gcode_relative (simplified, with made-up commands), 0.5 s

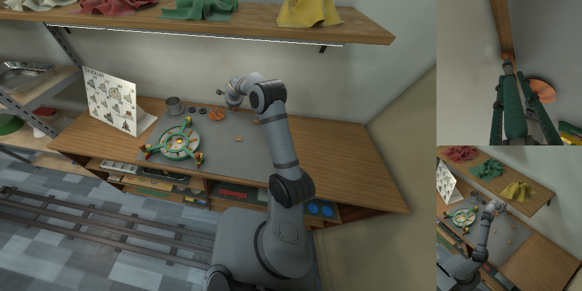R 779 227 72, 59 5 -80, -67 -52 -53, 39. Base. Camera 12 182 675, 58 11 -81, 18 -98 0

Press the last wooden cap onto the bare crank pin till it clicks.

G91 G1 X-2.8 Y-4.7 Z-1.0 A-14.9 B-1.6 C13.4 S38.9
